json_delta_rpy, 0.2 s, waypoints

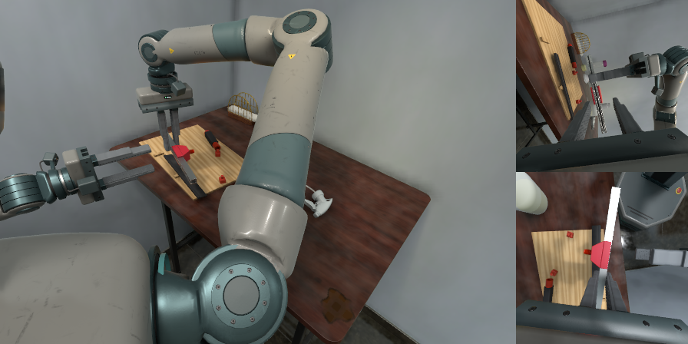R 614 -161 121, 1 0 -100, -27 96 0, 16. L 528 -102 135, 35 -94 0, -6 -2 100, 52. Base. Camera -111 -198 565, 76 -24 -60, -25 -97 7

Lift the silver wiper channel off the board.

{"right": {"position": {"x": -28.3, "y": 8.1, "z": 13.7}, "rotation": {"roll": -0.1, "pitch": 0.7, "yaw": 0.7}, "grip": 0.00}, "left": {"position": {"x": -8.6, "y": -16.5, "z": -0.6}, "rotation": {"roll": -1.2, "pitch": 3.3, "yaw": -3.6}}, "base": {"forward": -0.1, "left": 0.0, "turn_left": 0.0}}
